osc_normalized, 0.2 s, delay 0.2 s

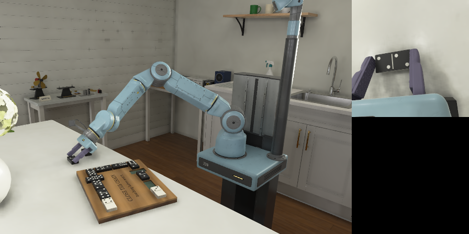R 726 -305 21, 81 -12 -58, -15 -99 0, 55. Base. Camera 1201 719 488, -69 -67 -27, -70 72 3

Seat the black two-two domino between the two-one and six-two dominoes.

[-0.033, 0.121, 0.091, 0.007, 0.009, 0.152, -0.46, 0.000, 0.000, 0.000]
